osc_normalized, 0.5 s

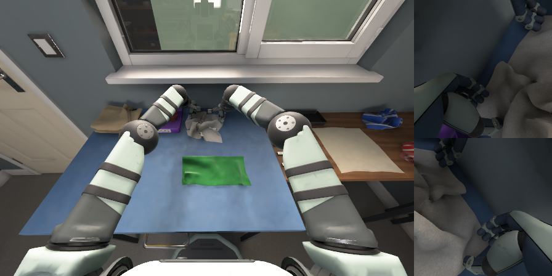R 706 -76 835, -1 -1 -100, 100 9 -1, 38, tips 13 14 104, 18 64 105, 4 65 105, -11 65 102. L 731 80 837, 1 0 -100, -97 26 -1, 37, tips 13 -15 105, 18 -65 105, 4 -64 105, -11 -65 102. Base. Head 0 49. Camera 134 0 1327, 66 0 -75, 0 -100 0

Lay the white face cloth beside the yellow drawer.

[0.000, -0.002, -0.044, 0.000, 0.000, 0.000, 0.06, 0.000, 0.000, 0.000, 0.000, 0.000, 0.000, 0.000, 0.000, 0.000, 0.000, 0.000, 0.000, -0.003, 0.002, -0.045, 0.000, 0.000, 0.000, 0.08, 0.000, 0.000, 0.000, 0.000, 0.000, 0.000, 0.000, 0.000, 0.000, 0.000, 0.000, 0.000, 0.000, 0.000, 0.000, 0.000, 0.000]
